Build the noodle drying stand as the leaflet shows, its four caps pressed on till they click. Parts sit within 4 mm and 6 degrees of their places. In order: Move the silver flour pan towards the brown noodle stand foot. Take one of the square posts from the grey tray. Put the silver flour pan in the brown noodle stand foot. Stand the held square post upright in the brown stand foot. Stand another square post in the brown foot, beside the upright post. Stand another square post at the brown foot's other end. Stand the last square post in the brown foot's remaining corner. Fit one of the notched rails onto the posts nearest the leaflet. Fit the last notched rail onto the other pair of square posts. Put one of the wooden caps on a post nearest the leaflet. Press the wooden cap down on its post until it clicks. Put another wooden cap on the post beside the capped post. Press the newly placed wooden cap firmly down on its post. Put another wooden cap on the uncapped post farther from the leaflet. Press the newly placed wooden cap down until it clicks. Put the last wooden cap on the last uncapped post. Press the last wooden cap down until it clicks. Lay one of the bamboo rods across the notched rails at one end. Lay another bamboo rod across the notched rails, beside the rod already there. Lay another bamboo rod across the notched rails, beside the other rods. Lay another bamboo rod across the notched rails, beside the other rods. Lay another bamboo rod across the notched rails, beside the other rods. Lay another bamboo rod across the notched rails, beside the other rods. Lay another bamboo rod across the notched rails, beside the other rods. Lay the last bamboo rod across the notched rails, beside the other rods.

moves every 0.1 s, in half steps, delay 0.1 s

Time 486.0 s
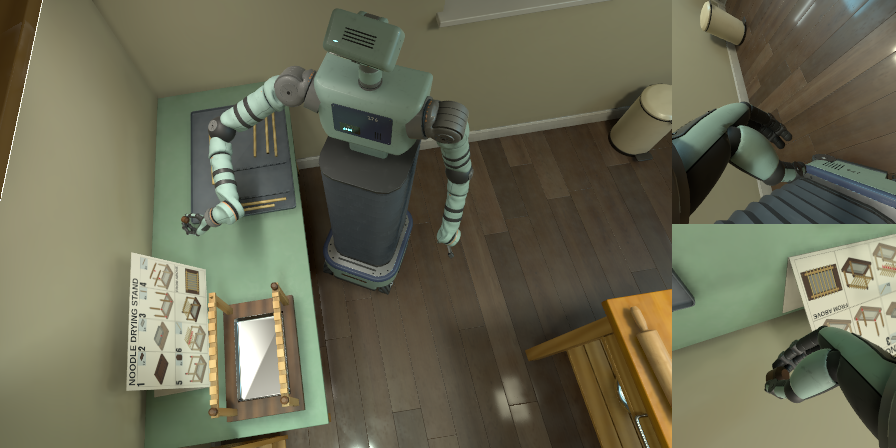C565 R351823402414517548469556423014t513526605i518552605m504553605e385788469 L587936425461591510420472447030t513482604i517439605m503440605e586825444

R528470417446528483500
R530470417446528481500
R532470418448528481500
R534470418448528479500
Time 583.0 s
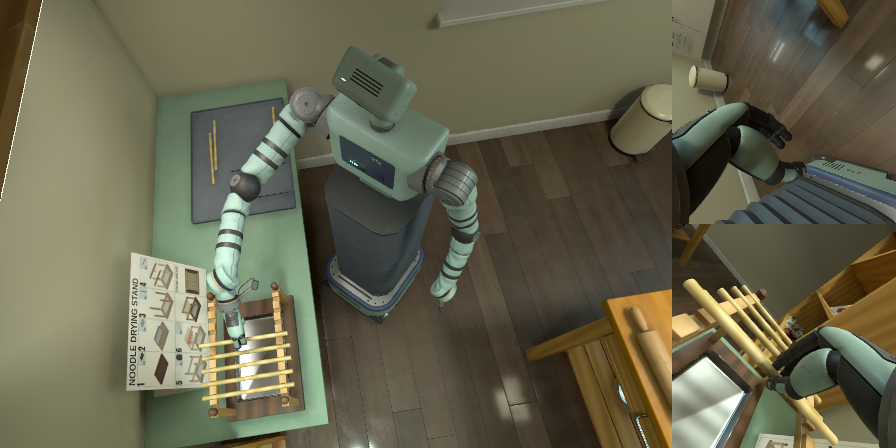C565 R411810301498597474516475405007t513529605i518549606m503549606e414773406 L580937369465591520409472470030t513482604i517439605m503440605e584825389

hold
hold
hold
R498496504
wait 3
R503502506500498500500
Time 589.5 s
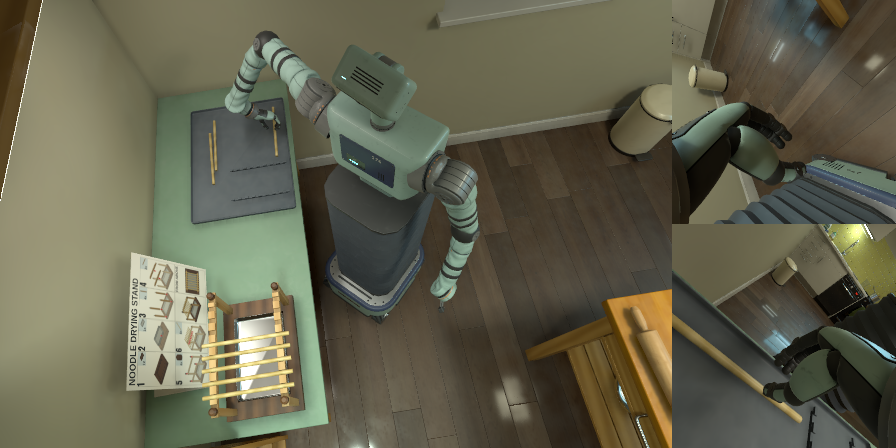C565 R409858528501600498600499507023t512522605i518558605m503557606e426755529 L580936370465591520409472470030t513482604i517439605m503440605e584825388

R500520538504492502500
R499524512
R500514500
hold
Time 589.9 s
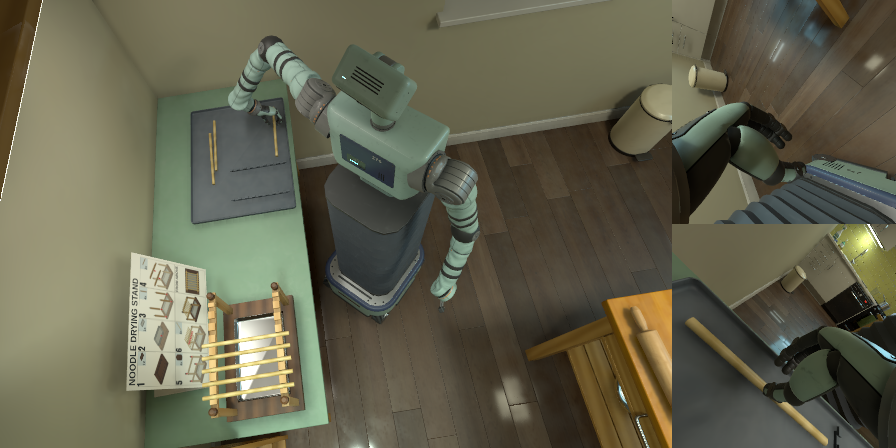C565 R409863535501600500599499511023t512522605i518558605m503557606e429761530 L580936370465591520409472470030t513482604i517439605m503440605e584825388

hold
hold
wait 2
R502496496
hold
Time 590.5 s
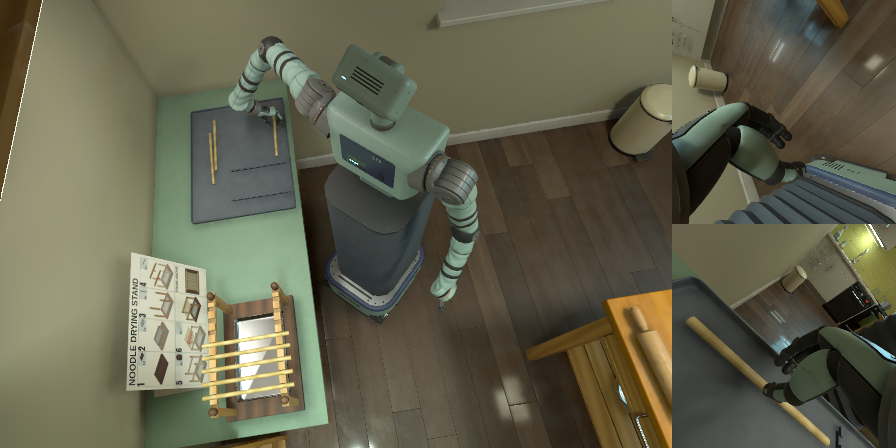C565 R409863535500600500599500511023t512522605i518558605m503557606e429762530 L580936370465591520409472470030t513482604i517439605m503440605e584825388

hold
hold
R500506496
R500516496500498500500
R500524496
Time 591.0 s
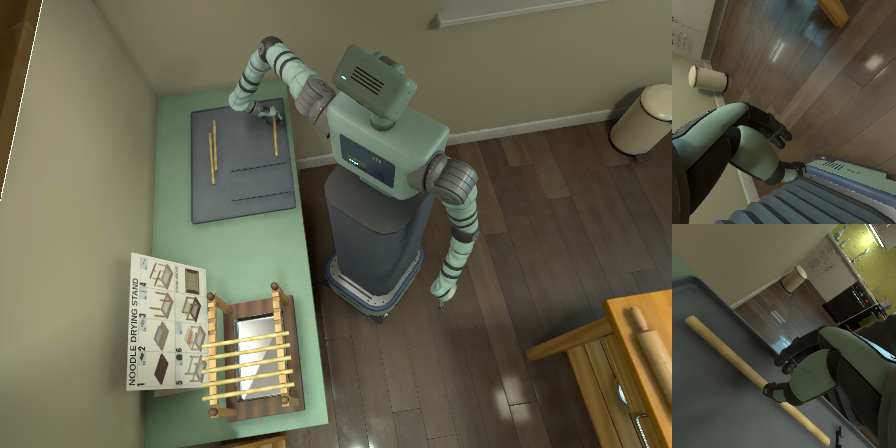C565 R409864535500600500599500511023t512522605i518558605m503557606e429763530 L580936370465591520409472470030t513482604i517439605m503440605e584825388

R502528496
R502524496
R500518496
R500508496
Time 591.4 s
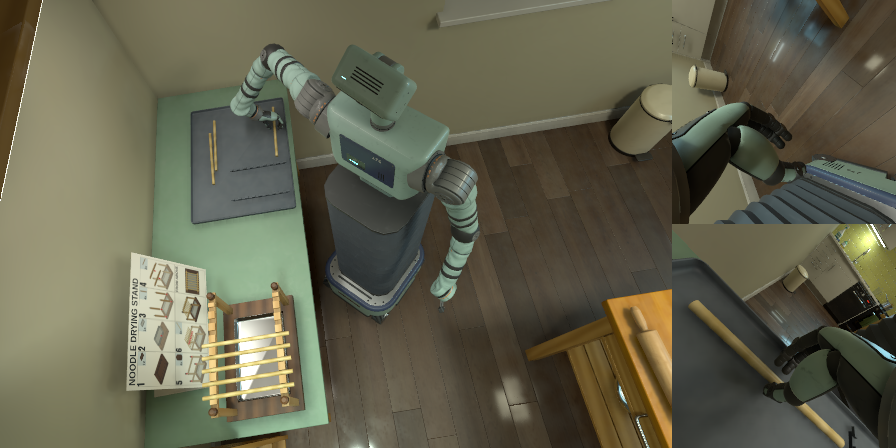C565 R409870535500600500599500512023t512522605i518558605m503557606e429769529 L580936370465591520409472470030t513482604i517439605m503440605e584825388

hold
hold
hold
R500500500t500507500i499496501m500494500
Ri499496500
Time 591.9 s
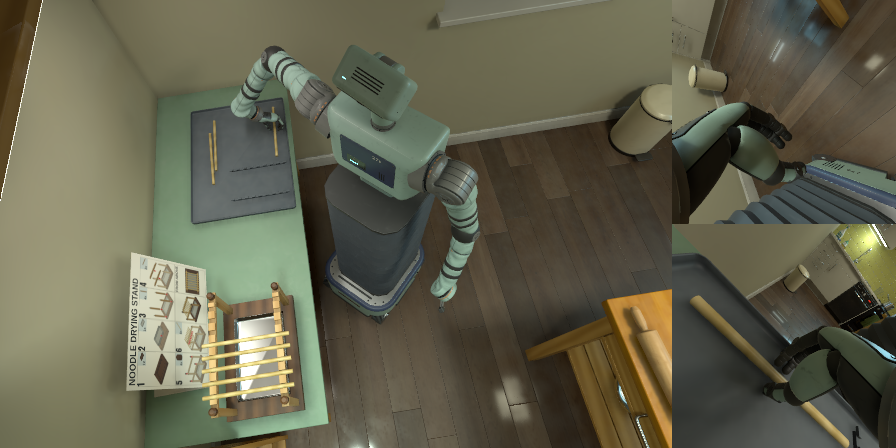C565 R409871534500600500599500512023t513522605i518558605m503557606e429770528 L580936370465591520409472470030t513482604i517439605m503440605e584825388

Ri500495500
R502502500500500500500t500508499i500493499m500494499
Rt500509499i500495500m500494500
Ri500495500m500495500
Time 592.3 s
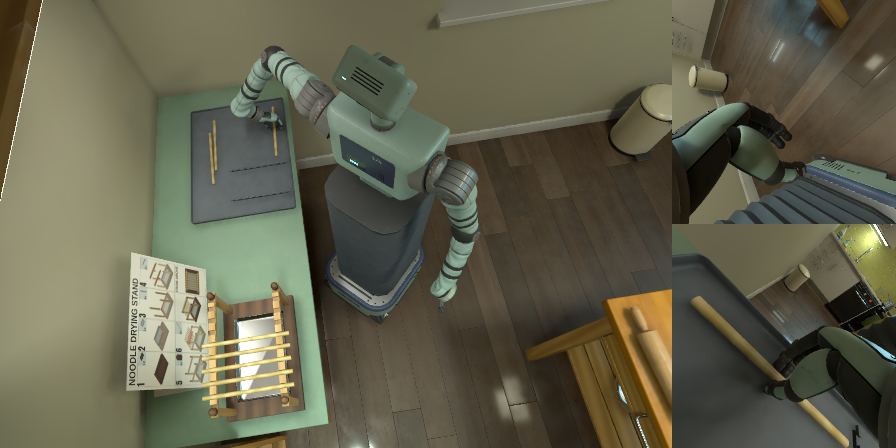C565 R408871534499600500599501513015t513524605i518552605m503551605e429770528 L580936369465591520409472470030t513482604i517439605m503440605e584825388

Rt500509499i500496500m500495500
Rt500511499i500495500m500499500
Rt500506498i500495500
Rt501509498i500498500m501498499
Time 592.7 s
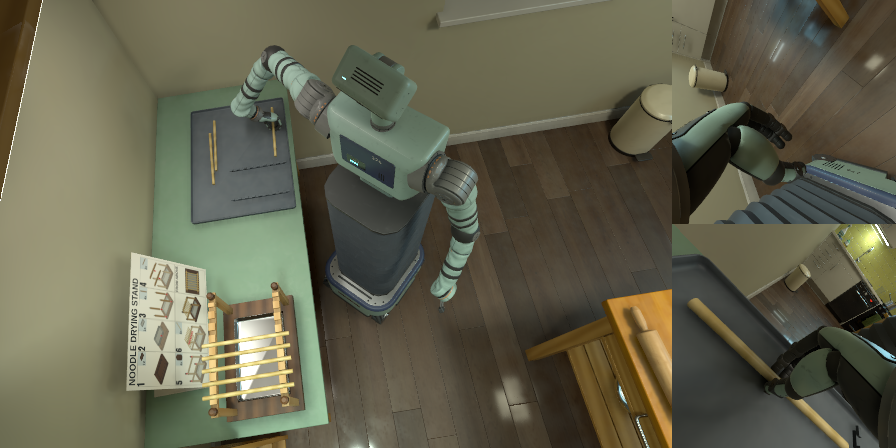C565 R408871535499600500599501513010t512525606i518547606m503547606e429770529 L580937369465591520409472470030t513482604i517439605m503440605e584825388

Rt501513496i500497498m501496498
Rt501518495i499495497m500495498
R504498500t502520494i499494497
R504492500
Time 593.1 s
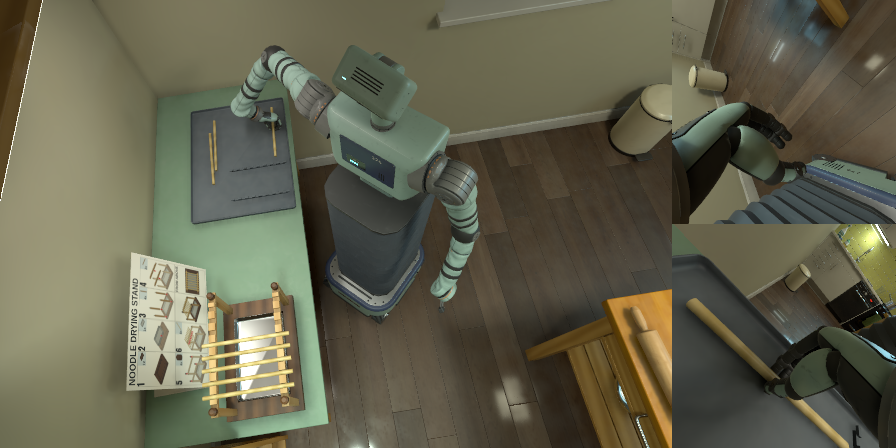C565 R408871535499600500599501513008t512525606i518546605m504546605e429770528 L580937369465591520409472470030t513482604i517439605m503440605e584825388

R502480498i500493497m501495498
R502464498t501516495i500491497
R502450498m501494497
R500448496
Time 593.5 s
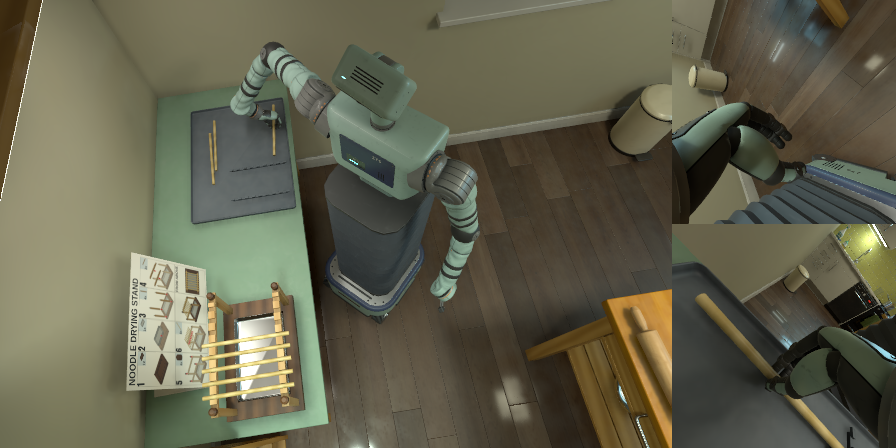C565 R409867535500600500599500513007t513528606i518547605m504547606e429766529 L580936370465592520409472470030t513482604i517439605m503440605e584825388

R500466496
hold
hold
hold
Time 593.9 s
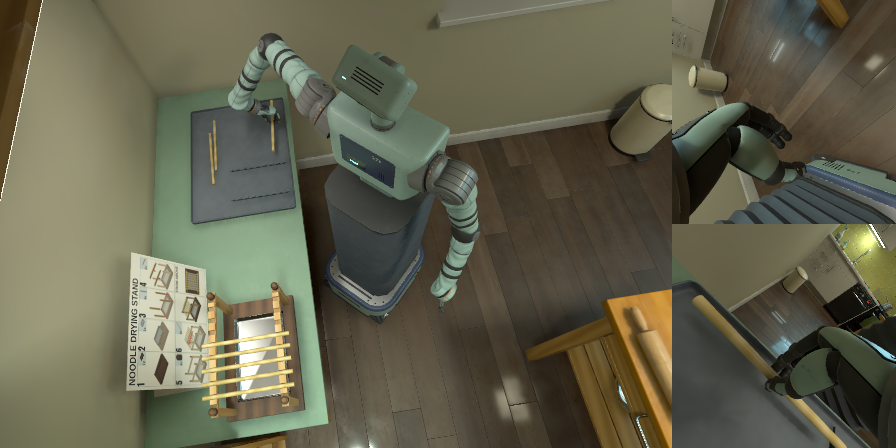C565 R409860535500600500599500512007t513528606i518547606m504547606e429759530 L580936369465591520409472470030t513482604i517439605m503440605e584825388

R502472478500504504500e490464499
R503448453501510506500e490436497 Le500500498
R507438431501516506500e528462517
R506434419499518508500e581514542
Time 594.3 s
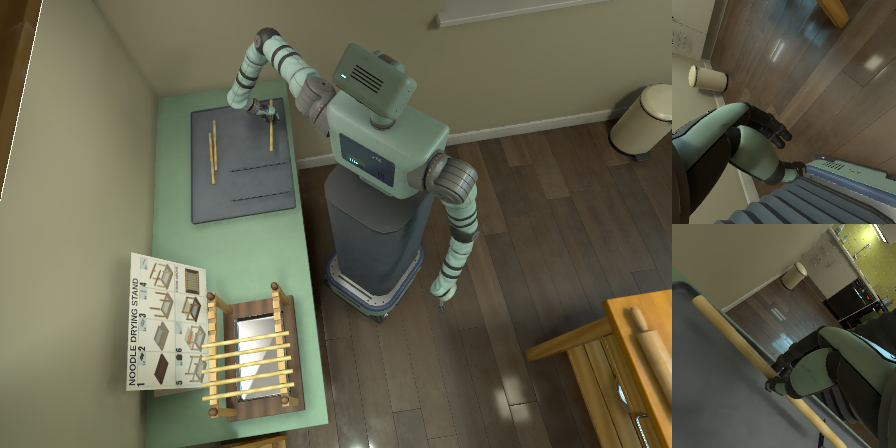C565 R409855530497600501600503509007t513528606i518547606m504547606e428752530 L580936370465592520409472470030t513482604i517439605m503440605e584825388

R503430413499520512500e591534541
R502434403501524514500e561532522
R503440389499528512500e535534511
R502448381497530510500e520548502
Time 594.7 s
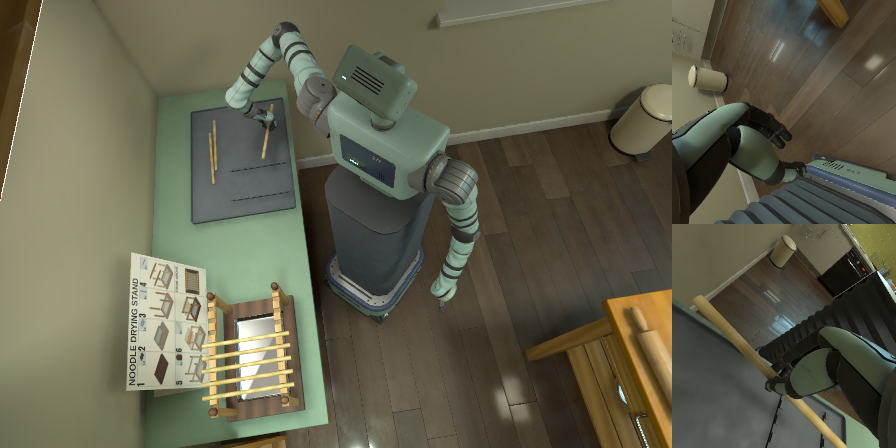C565 R410841511488599502599512494007t513528606i518547606m504547606e443755537 L580936370465591520409472470030t513482604i517439605m503440605e584825388

R502454379495530509500e510560495
R502456377495530509500e491552489
R504458377493530509500e468528483
R504460377491530507500e452512479
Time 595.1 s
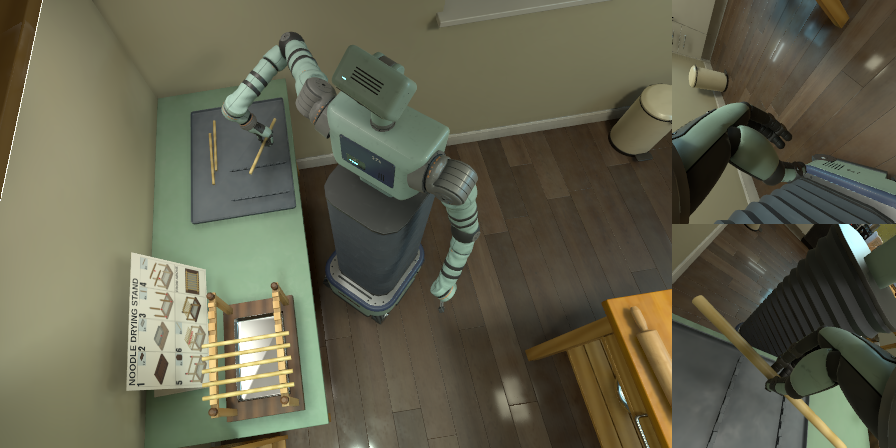C565 R410831485481598504594519472007t513528606i518547606m504547606e444766536 L580936369465591520409472470030t513482604i517439605m503440605e584825388

R504460377490530505500e441510472
R504460375490528503500e434512466
R504462375488528503500
R504462375486528501500
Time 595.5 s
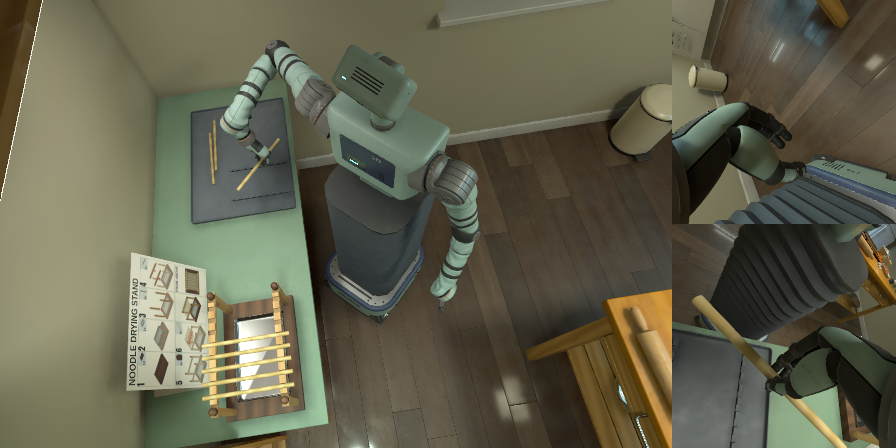C565 R411823458477597503584522451007t513528606i518547606m504547606e431767530 L580936370465591520409472470030t513482604i517439605m503440605e584825388

R504464375486528499500
R504464375484528498500
R504464375484526498500e430512425
R504466375483526496500
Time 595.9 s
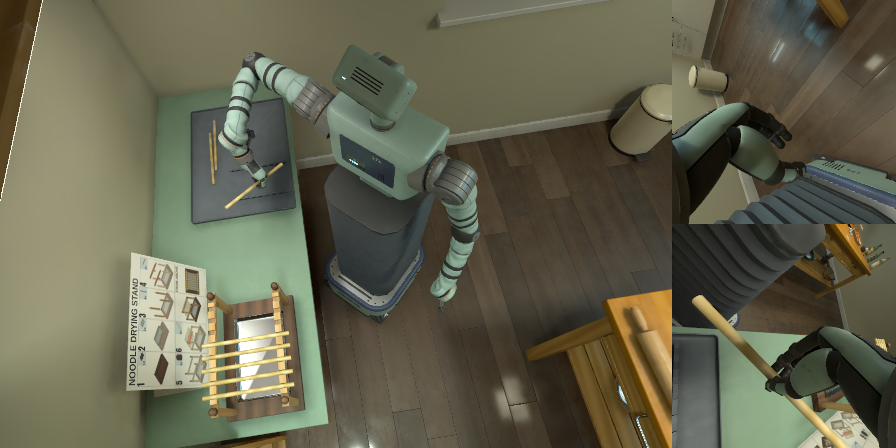C565 R411815431477597500572517432007t513528606i518547606m504547606e413766516 L580936369465591520409472470030t513482604i517439605m503440605e584825388

R504466375481526494500
R502466375479524494500e457544408
R504468375479522494500e466556401
R504470375481522492500e474554396
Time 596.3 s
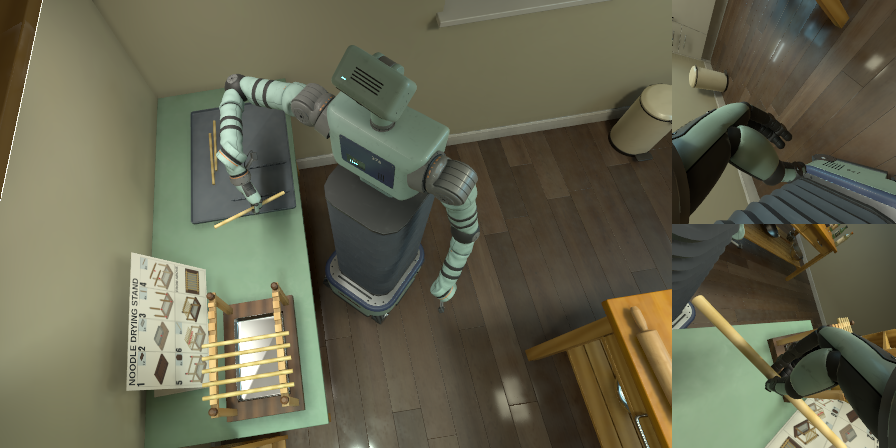C565 R411809404480598493558506418007t513528606i518547606m504547606e400772496 L580936369465592520409472470030t513482604i517439605m503440605e584825388

R504470375481522490500e483550395
R506472375479520490500
R506474377479518488500
R504474377479516488500
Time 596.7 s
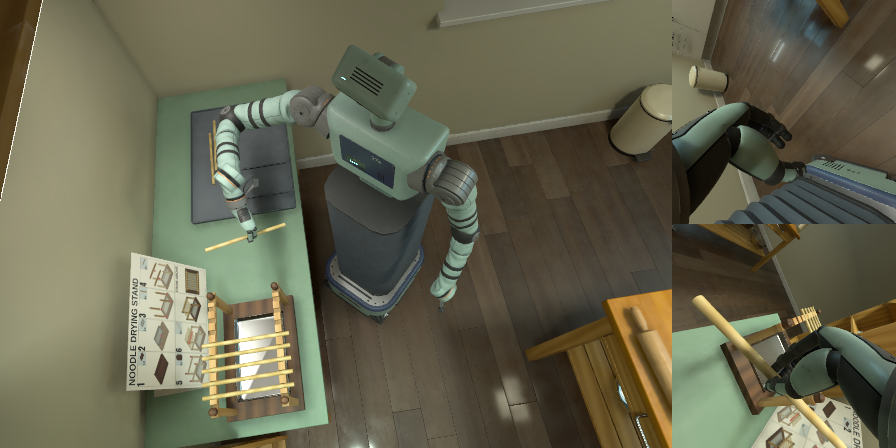C565 R412803376485597483544491410007t513528606i518547606m504547606e395782472 L580936369465591520409472470030t513482604i517439605m503440605e584825388

R504476377477516486500
R504480377477514486500e528536401
R504484379479512486500t501515496i499491496m500493497e534532402
R504492379478512484500
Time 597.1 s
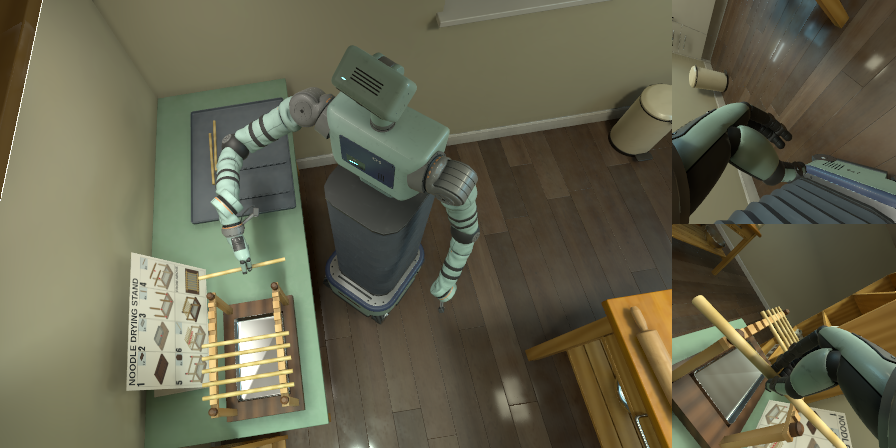C565 R412799349493595470531474409007t513528606i518547606m504547606e399789450 L580937369465591520409472470030t513482604i517439605m503440605e584825388

R504504383478510484500
R505518391479508486500
R505528405481508488500
R504532421485506489500
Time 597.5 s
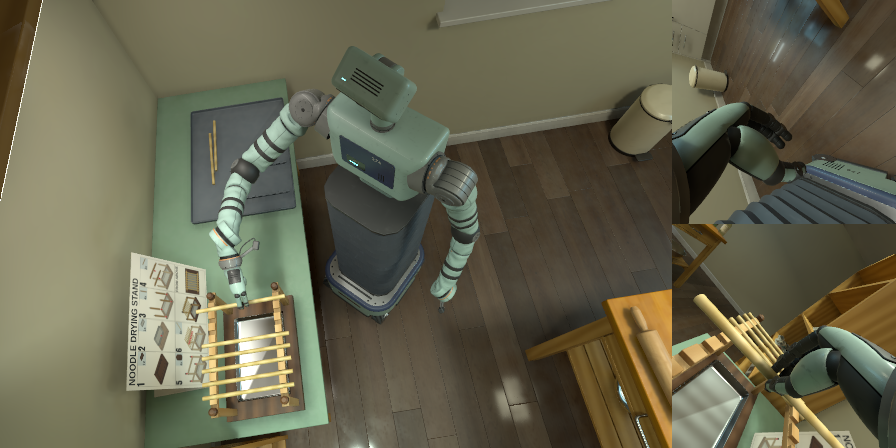C565 R413801322503590457521458412007t513527606i518546605m503546606e408793430 L580937369465591520409472470030t513482604i517439605m503440605e584825388

R501534454489504495500
R500532484
R502520500
R500506504
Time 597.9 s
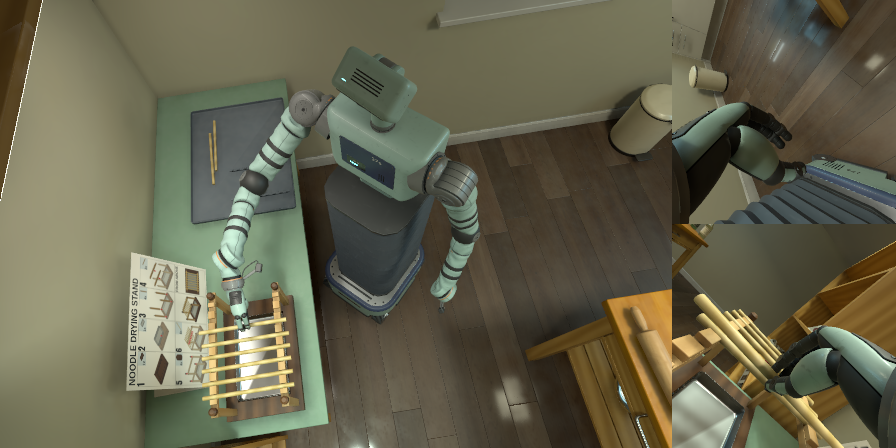C565 R414809311506587451516451414007t513527606i518546605m503546606e414795423 L580937369465591520409472470030t513482604i517439605m503440605e584825388

hold
hold
hold
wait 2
R501496506
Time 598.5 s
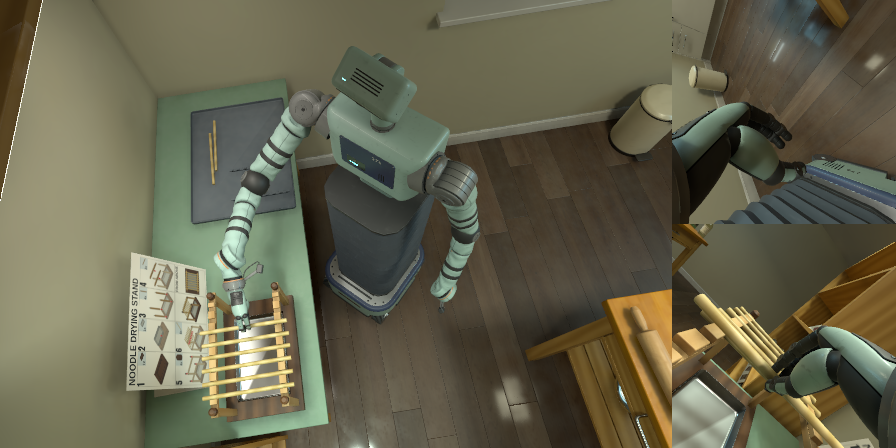C565 R414810311506587451516450415007t513527606i518546605m503546606e414796423 L580937369465591520409472470030t513482604i517439605m503440605e584825388

hold
hold
hold
R500502502500498502500
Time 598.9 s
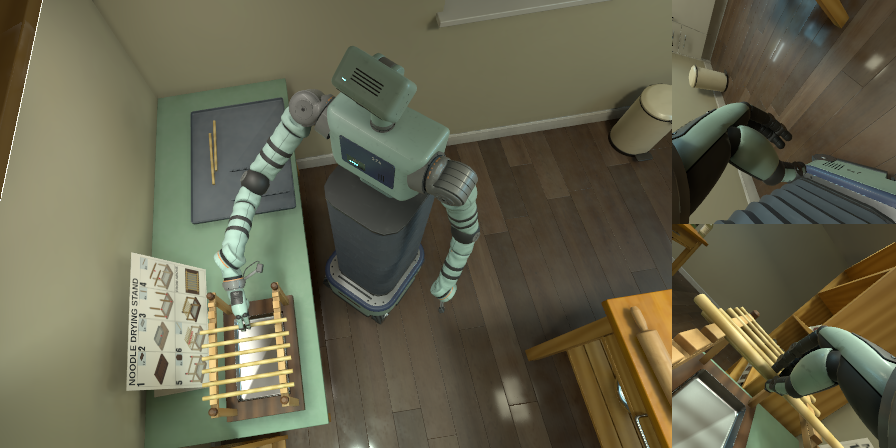C565 R414810311506587451516450415007t513527606i518546605m503546606e414796423 L580937369465591520409472470030t513482604i517439605m503440605e584825388

R498508504500498504500
R498512504498498504500
R500512504
R500512502500500500500
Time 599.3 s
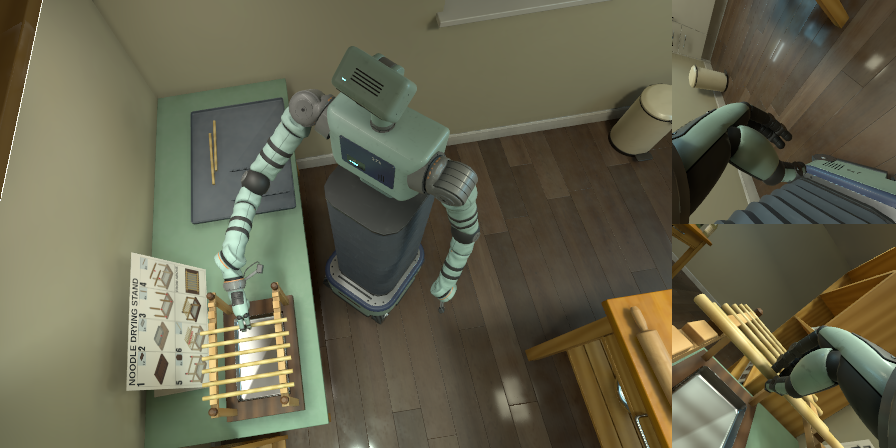C565 R413812311504587450518450415007t513527606i518546605m503546606e415797424 L580937369465591520409472470030t513482604i517439605m503440605e584825388

R500510502
R500504502
R500502502
hold
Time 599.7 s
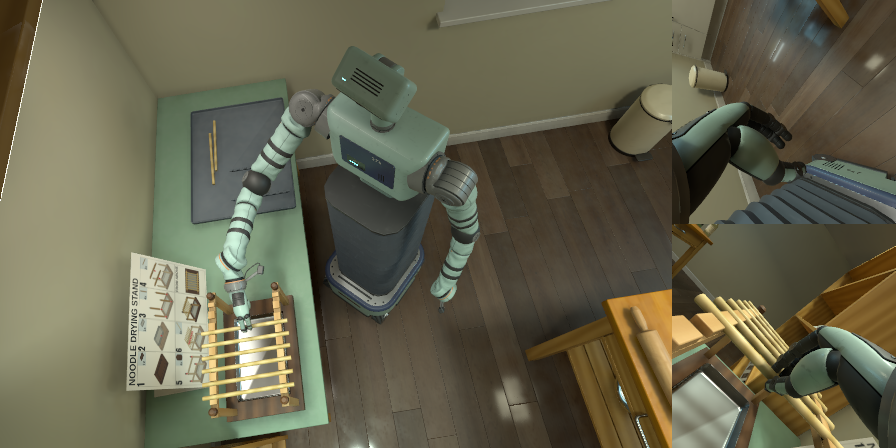C565 R413815311504587451518451415007t513527606i518546605m503546606e415797424 L580937369465591520409472470030t513482604i517439605m503440605e584825388

hold
Rt500512497i500494498m500496498
R500496504t500504499i500498499m500498499
Rt500499500i500501500m500501500
Rt500499500i500501500m500501500
Rt500498500i500502500m500502500
R500494502t500498500i500502500m500502500
R501480506t500495499i500506499m500506499
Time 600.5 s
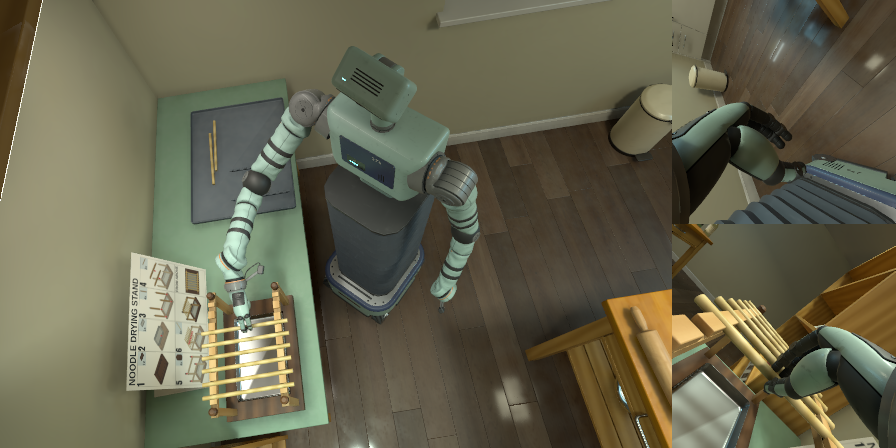C565 R413815312504587451518451415011t513525606i518549605m503548606e415797424 L580937369465591520409472470030t513482604i517439605m503440605e584825388

R497466514500502500500t500495499i500508500m500508500
R491468531502506498500t500498499i500506500m500507500
R483476550504510496500t500500499
R473492573504516496500
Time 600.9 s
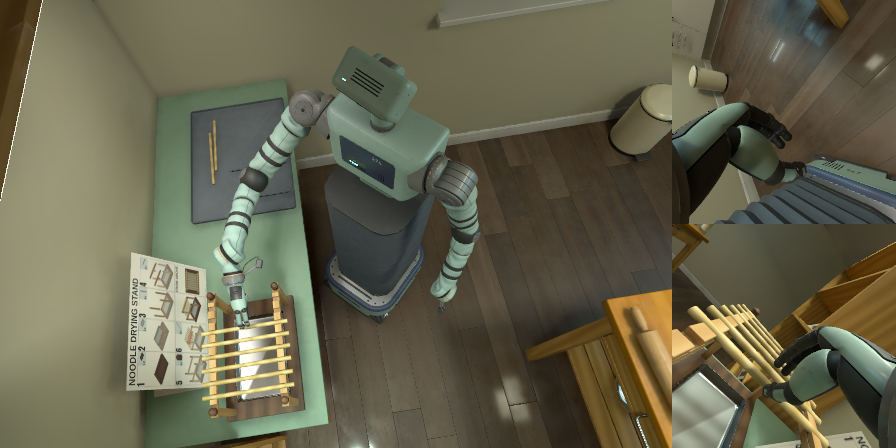C565 R412809316504587451515451414022t513521605i518556605m503556606e413797427 L580937369465591520409472470030t513482604i517439605m503440605e584825388

R465508594506522495500e492536581
R460522606507524493500t500501500e499538593
R459528613507526493500
R459530613507526493500
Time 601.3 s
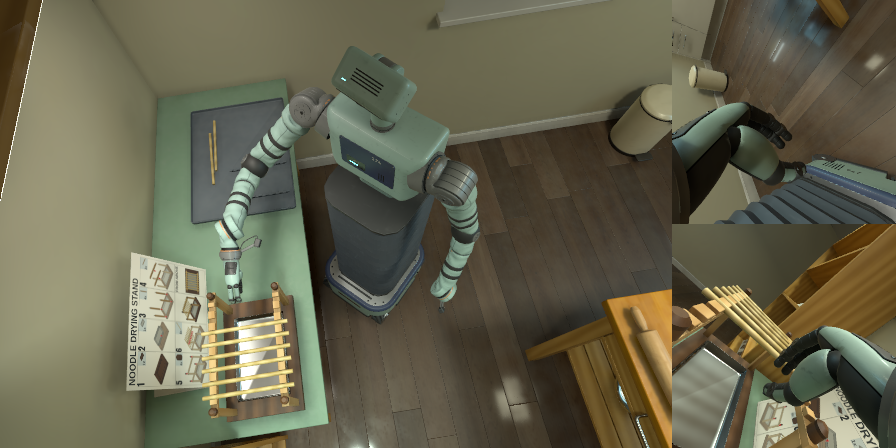C565 R404812337499589455498455411022t513522605i518556605m503557606e411804444 L580936369465591520409472470030t513482604i517439605m503440605e584825388

R457532613509526493500
R457532613509526493500
R457532613509528493500e524512596
R457532613509528493500e527508594
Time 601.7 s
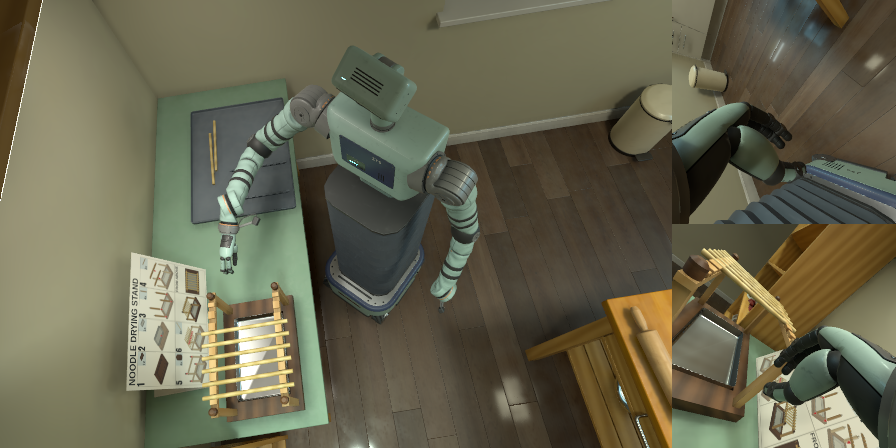C565 R394819362495592461477461411021t513522605i518556605m503557606e413808467 L580937369465591520409472470030t513482604i517439605m503440605e584825388

R459532615509526493500e527500592
R457532613510526495500
R457532613510528495500
R457532613509528493500
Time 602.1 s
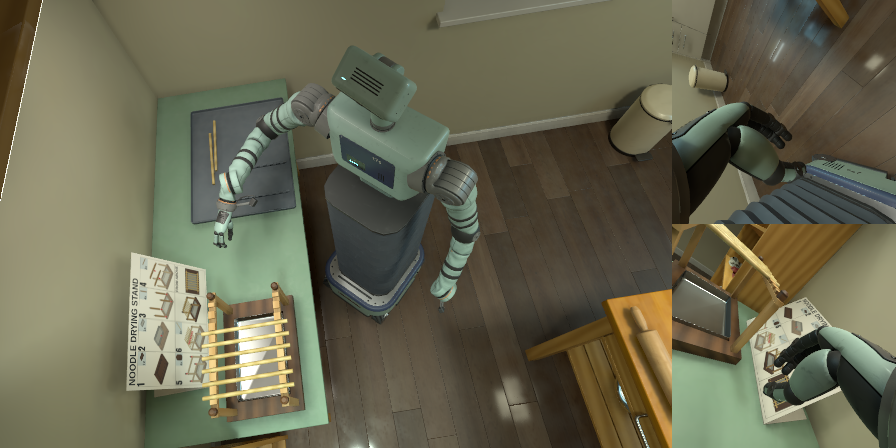C565 R385827387492594468458468415021t513522605i518556605m503557606e419808487 L580937369465591520409472470030t513482604i517439605m503440605e584825388

R457532613509528493500
R457532613507528493500
R455532613510526495500e538482559
R455532613510526495500
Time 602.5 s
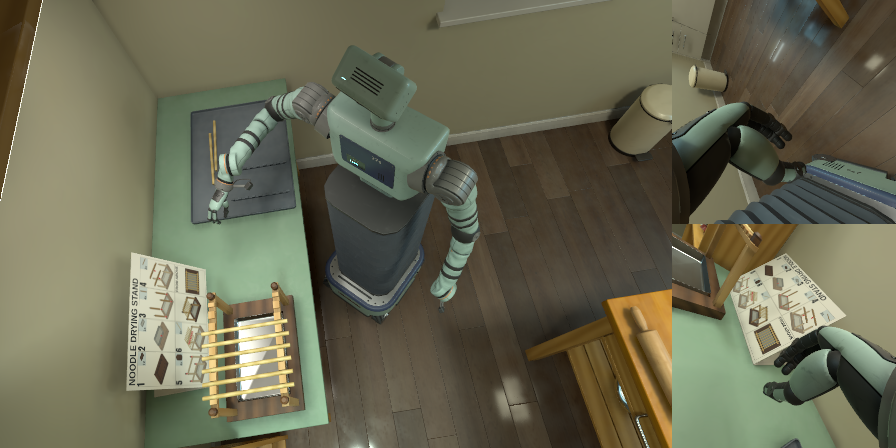C565 R375834413492596475439475425021t513522605i518556605m503557606e426804504 L580936369465591520409472470030t513482604i517439605m503440605e584825388

R455534613509528493500
R457534613509528493500
R457532613509528493500
R455532613509528493500
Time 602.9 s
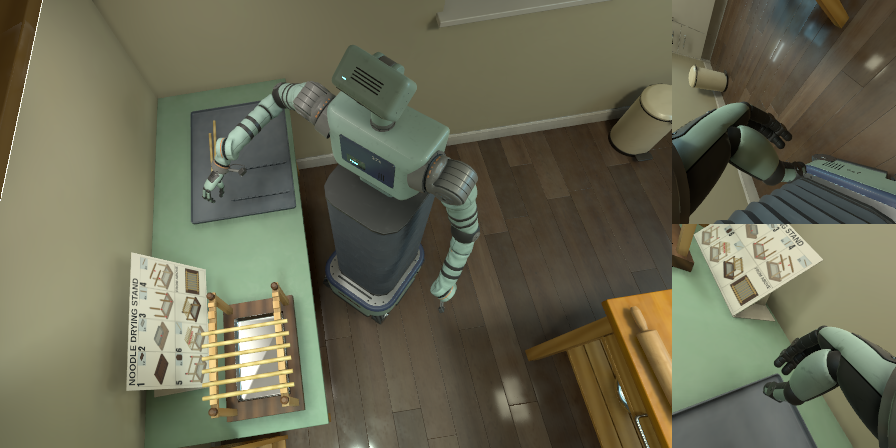C565 R366841438492598482424483437021t513522605i518556605m503557606e433799514 L580936369465591520409472470030t513482604i517439605m503440605e584825388

R455532611510528495500
R457532613510528495500
R457532613509528493500e509492511
R455532613509528493500
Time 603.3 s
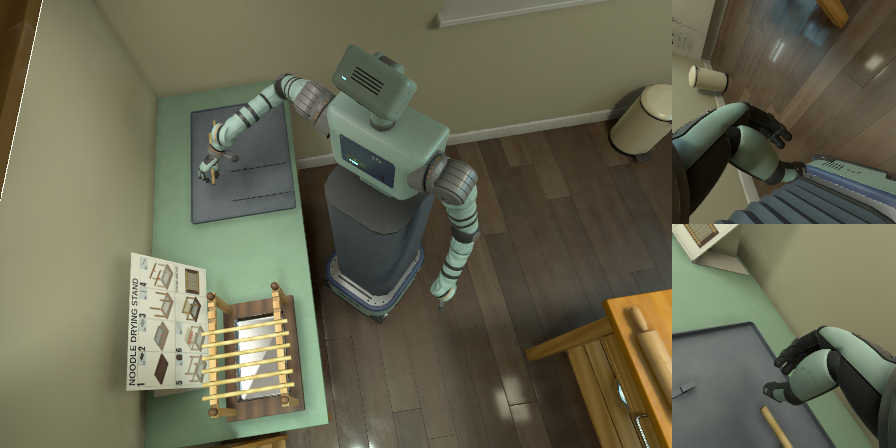C565 R356849463495599490412490453021t513522605i518556605m503557606e437795520 L580936369465591520409472470030t513482604i517439605m503440605e584825388

R455532611510528495500
R457530609510528495500
R460528602510526495500
R467522588508522495500
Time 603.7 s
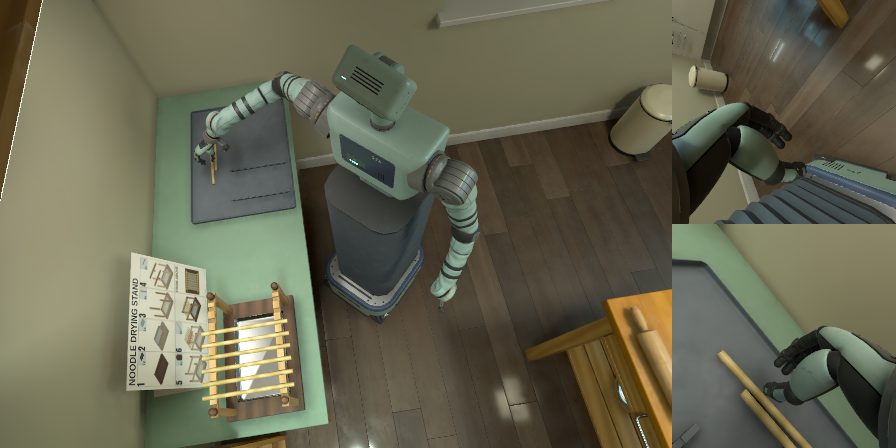C565 R346856487498600496404497472021t513522605i518556605m503557606e435793521 L580936370465591520409472470030t513482604i517439605m503440605e584825388

R475520569508516497500
R486524538506510499500
R495524511
R502514500
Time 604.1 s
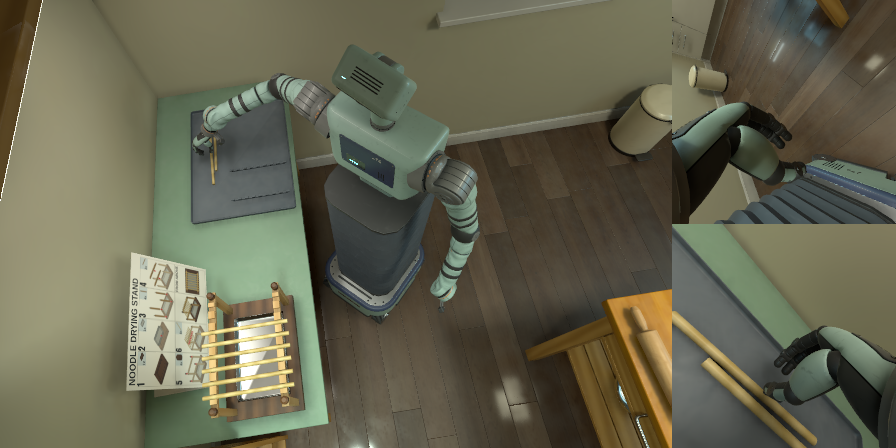C565 R342861500500600500402500482021t513522605i518556605m503557606e432793519 L580936370465591520409472470030t513482604i517439605m503440605e584825388

R502502498
R500498498500500500500
hold
hold
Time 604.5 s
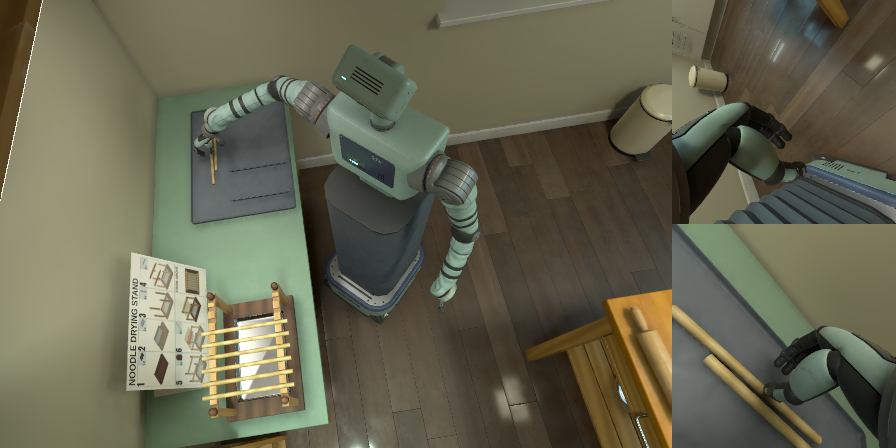C565 R342863500500600500402500482021t513522605i518556605m503557606e431794518 L580936370465591520409472470030t513482604i517439605m503440605e584825388

hold
hold
R502496498
R504496496
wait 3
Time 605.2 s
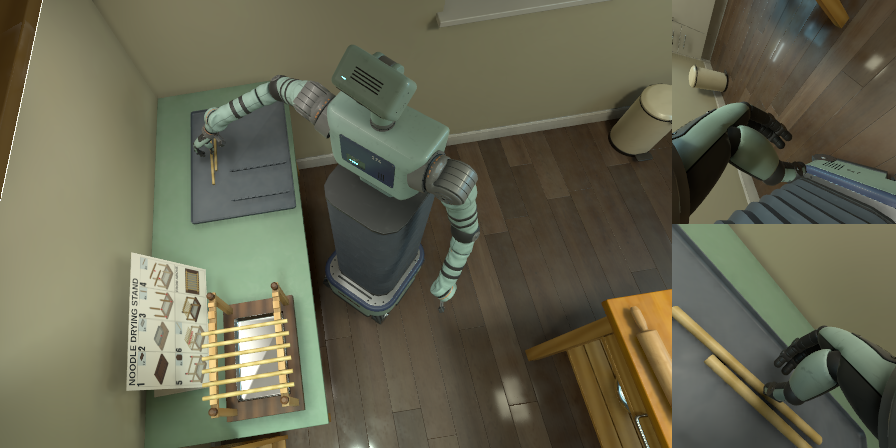C565 R342863499500600500402500482021t513522605i518556605m503557606e432794518 L580936370465591520409472470030t513482604i517439605m503440605e584825388

R522508502504500480500
R541518506506500461500
R528520503505500471500
R508518499
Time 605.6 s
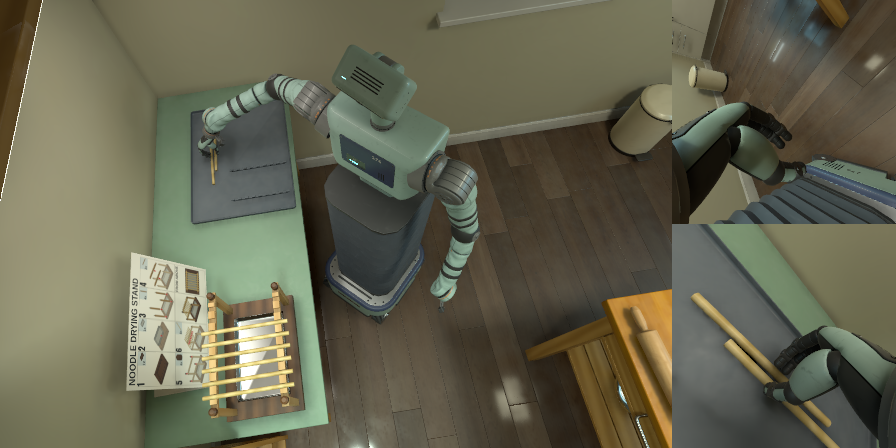C565 R347866500517599503403517482021t513522605i518556605m503557606e429792518 L580936370465591520409472470030t513482604i517439605m503440605e584825388

R496510496
R490500497
R488500497
R485500495
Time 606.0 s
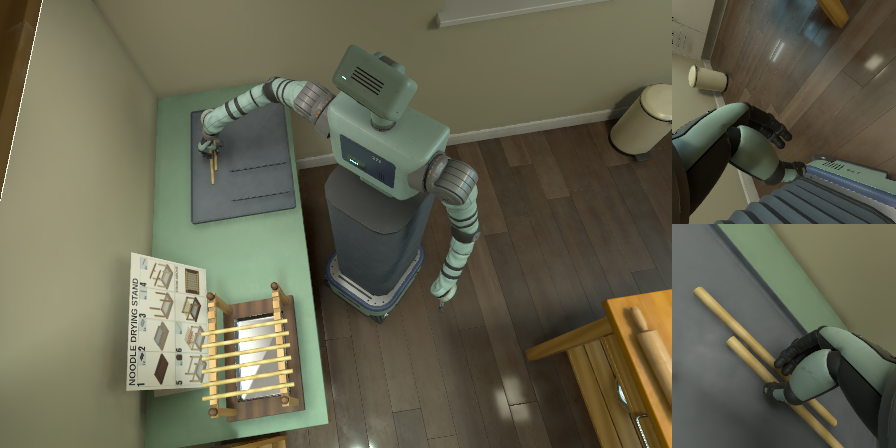C565 R346868500519598503403519482020t513522605i518555605m503555605e427793515 L580937369465591520409472470030t513482604i517439605m503440605e584825388

R485502495i500502501m501502500
R487502495i500503501
R494496497
R496488498500500502500i500501500m500503501
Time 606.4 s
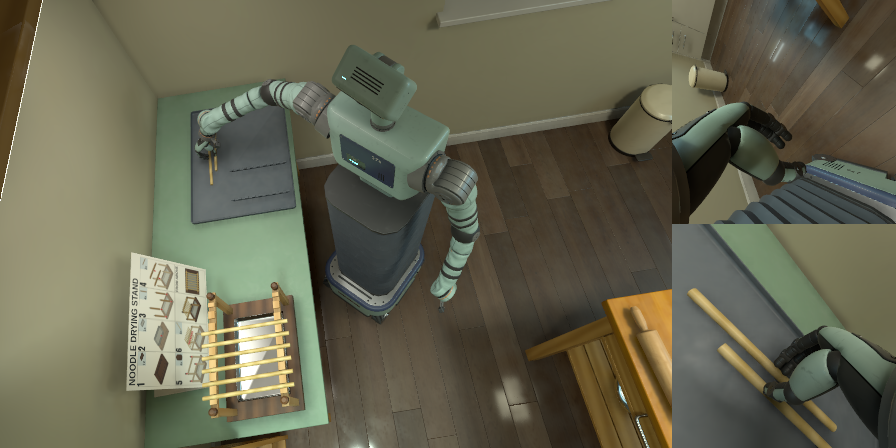C565 R343868499519598503403519482021t513522605i518557606m504555604e424793513 L580936369465591520409472470030t513482604i517439605m503440605e584825388

R490486497496500520500i500499500
R483488496494500537500m499500500
R490492497495500529500m500499500
Rm500499500
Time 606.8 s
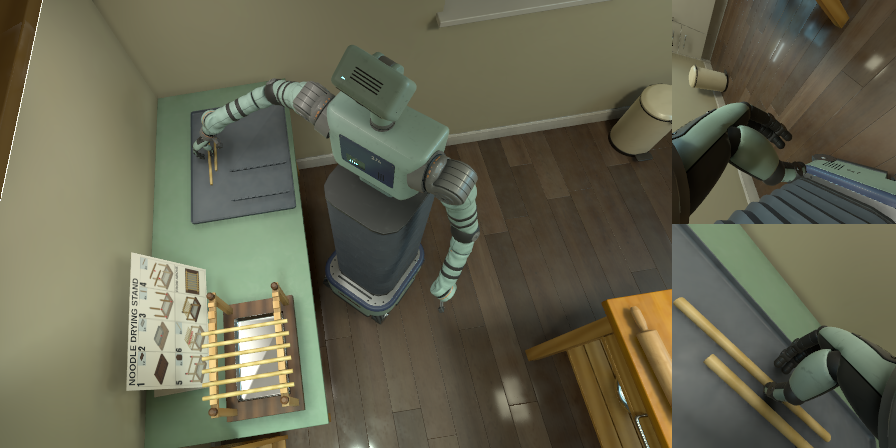C565 R340866499503600500402503482022t513522605i518556606m503557605e428794515 L580936370465591520409472470030t513482604i517439605m503440605e584825388

hold
hold
R514494501504500480500
R528494501506500461500
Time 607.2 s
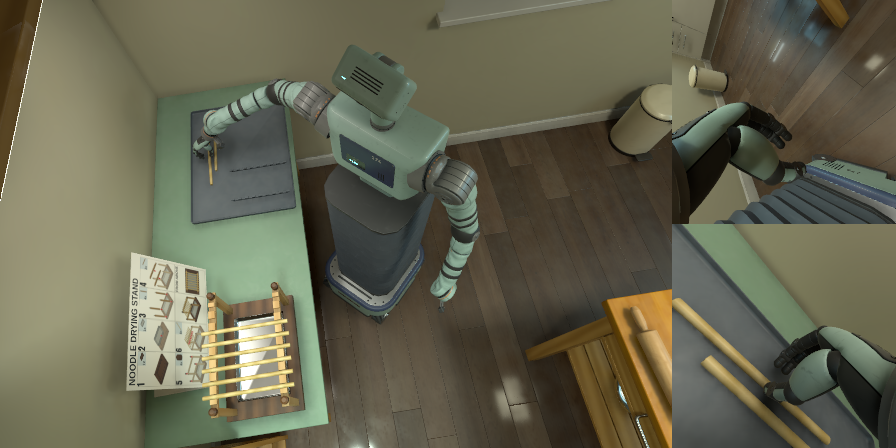C565 R340867499503600500402503482021t513522605i518556606m504556605e429795515 L580936370465591520409472470030t513482604i517439605m503440605e584825388

R522504500505500471500
R508512499
R500508498
R496504498
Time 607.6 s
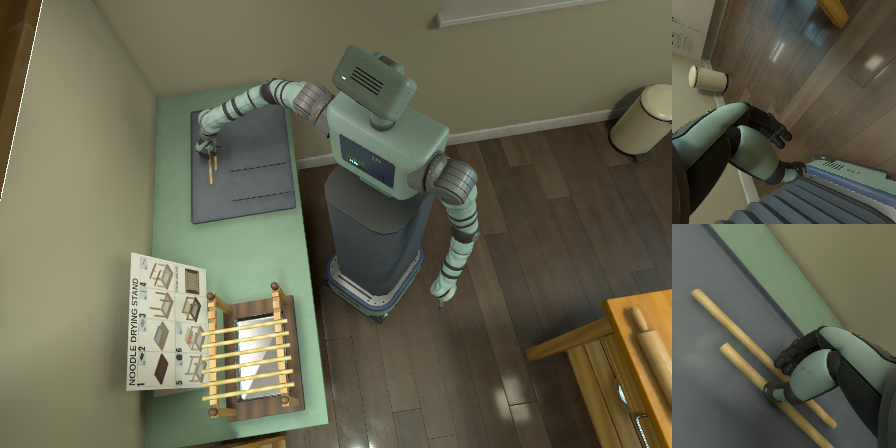C565 R344868500518598503403519482021t513522605i518555605m504556605e425793514 L580936369465591520409472470030t513482604i517439605m503440605e584825388

R496504498i500502500
R496502498
R494504499
R494502499
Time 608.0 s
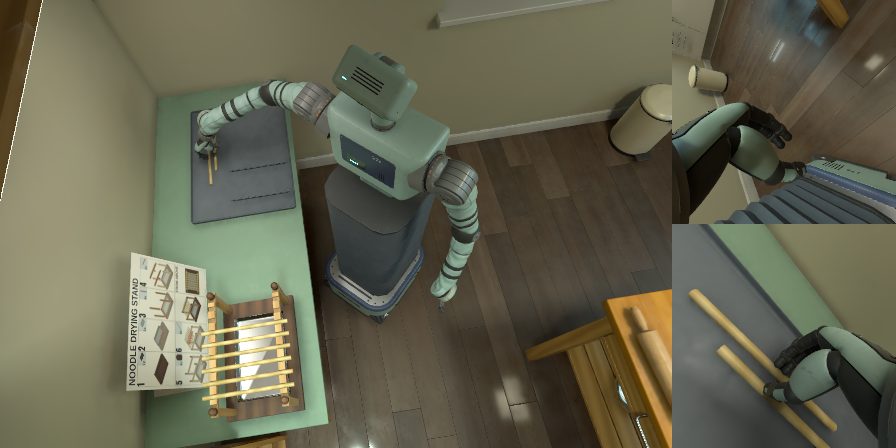C565 R343868499519598503403519482021t513522605i518556605m504555604e424793513 L580937369465591520409472470030t513482604i517439605m503440605e584825388

R498494498
R500488498500500502500m499502502
R494486497496500520500m500501501
R488488497494500537500
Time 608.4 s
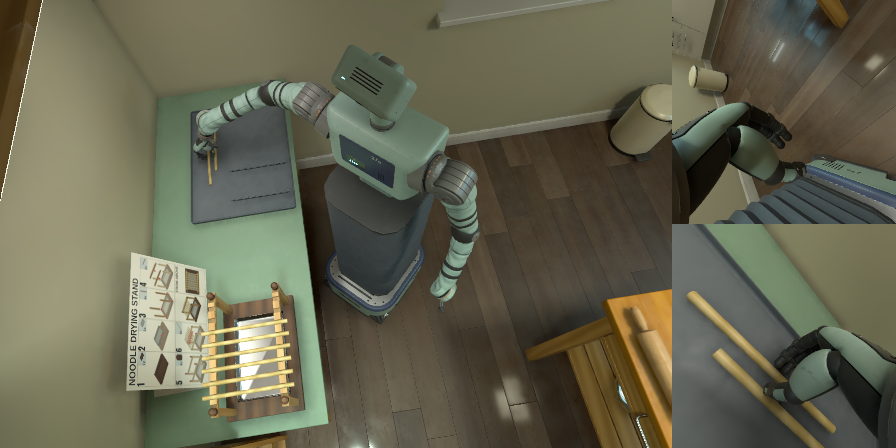C565 R341867499516599503403516482022t513522605i518557605m503557606e423793512 L580936369465592520409472470030t513482604i517439605m503440605e584825388

R492492497495500527500m500499499
hold
R500498498500500502500
hold
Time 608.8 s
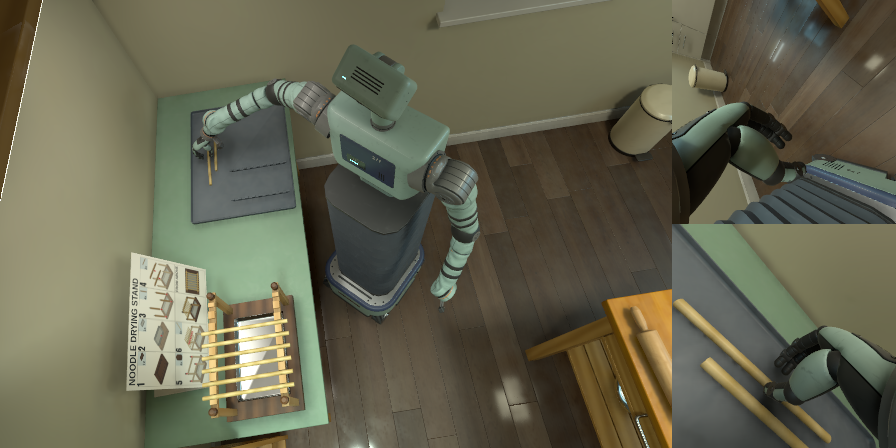C565 R339866499501600500402501482021t513522605i518557605m503556605e428795515 L580936370465591520409472470030t513482604i517439605m503440605e584825388

hold
R502506498
R500516498
R500520500
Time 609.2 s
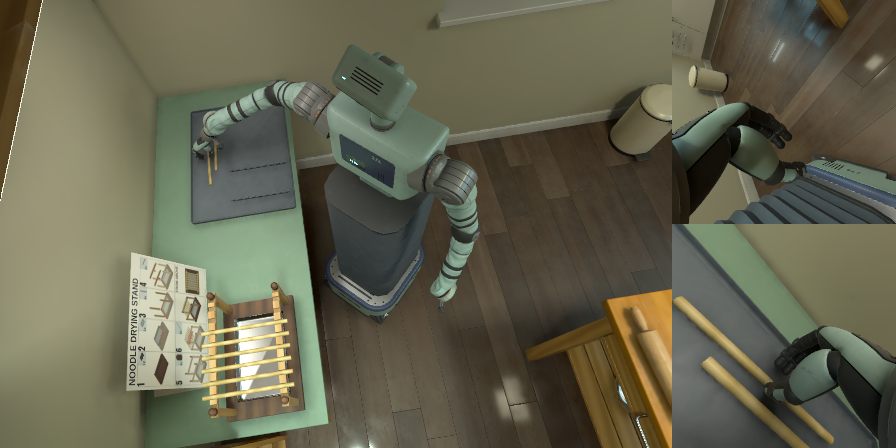C565 R339868499501600500402501482021t513522605i518557605m503556605e428796514 L580936370465591520409472470030t513482604i517439605m503440605e584825388

R500518498
R500510498
R500502498
hold
